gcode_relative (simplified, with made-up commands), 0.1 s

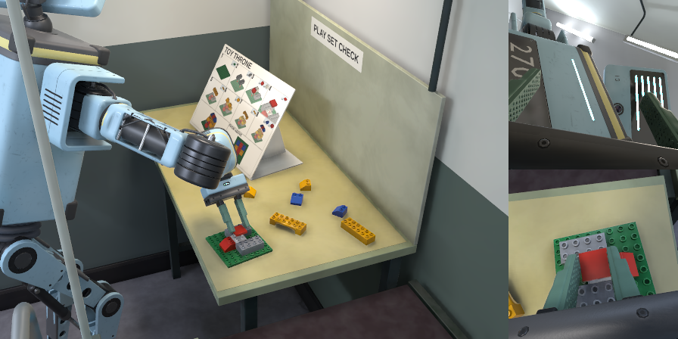R 253 -532 63, -22 -68 -70, -95 30 0, 30. L 233 109 240, -4 -82 57, 63 42 65, 110. Base. Camera -590 -1353 987, 62 57 -54, 67 -74 0

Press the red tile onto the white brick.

T1 G91 G1 X-0.5 Y-0.3 Z-0.8 A0.0 B0.0 C0.0 S0.0
